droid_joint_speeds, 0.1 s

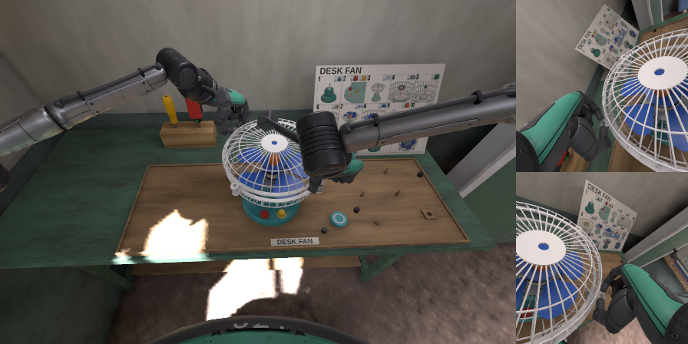R joints 104 39 -114 130 60 -97 134, 380 -135 1041, 0 0 -100, 74 -67 0, 5, tips 18 32 107, 19 60 108, 6 45 62, -10 43 56, -22 42 51. L joints 73 38 -75 89 71 -56 7, 556 61 1042, 0 -1 -100, -73 69 0, 5, tips 18 -32 107, 18 -59 109, 6 -44 63, -10 -43 56, -22 -42 52. Torso joints 373. Base. Head 0 49. Camera 88 0 1427, 64 0 -77, 0 -100 0

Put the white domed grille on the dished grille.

[-0.05, -0.01, -0.03, -0.02, -0.06, 0.02, 0.02, 1.00, 0.000, 0.000, 0.000, 0.000, 0.000, 0.000, 0.000, 0.000, 0.000, 0.000, 0.000, 0.000, 0.000, 0.000, 0.000, -0.03, -0.03, -0.01, -0.03, -0.04, 0.03, 0.01, 1.00, 0.000, 0.000, 0.000, 0.000, 0.000, 0.000, 0.000, 0.000, 0.000, 0.000, 0.000, 0.000, 0.000, 0.000, 0.000, 0.000, 0.000, 0.000, 0.00, 0.00, 0.00]
